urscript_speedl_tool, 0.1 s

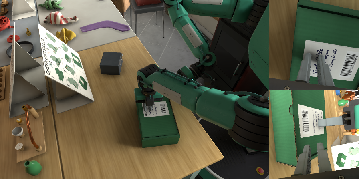R 142 676 551, -78 50 -37, -48 -86 -16, 13. L 36 708 482, -1 100 0, 99 1 11, 13. Base. Camera 798, -2 77 64, 100 3 0

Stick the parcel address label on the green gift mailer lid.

speedl(in_tool([-0.196, 0.096, -0.034, 0.89, -0.34, 0.21]), a=5) # right
rq_move(225) # right
speedl(in_tool([-0.008, 0.033, -0.053, 0.00, 0.00, 0.00]), a=5) # left
rq_move(225) # left
set_base([0.000, 0.000, 0.00])
